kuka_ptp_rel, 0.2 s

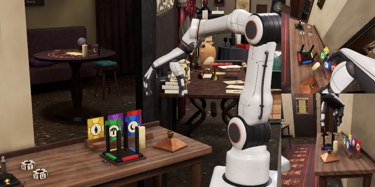R joints 52 -15 115 13 71 -84, 404 -269 242, 0 0 -100, 100 0 0, 114, tips 22 -1 177, 34 135 178, 9 134 178, -14 57 93, -31 55 85. Torso joints 414. Camera 30 1544 664, 25 -94 -22, -97 -25 -1

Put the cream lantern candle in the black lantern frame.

PTP_REL {A1 -2.12, A2 0.53, A3 0.78, A4 0.60, A5 -3.22, A6 2.96}
GRIP(94.4)
SET_thumb({thumb_x 0.0, thumb_y 8.1, thumb_z 0.3})
SET_index({index_x 0.0, index_y -9.5, index_z 0.5})
SET_middle({middle_x 0.0, middle_y -7.2, middle_z 0.0})
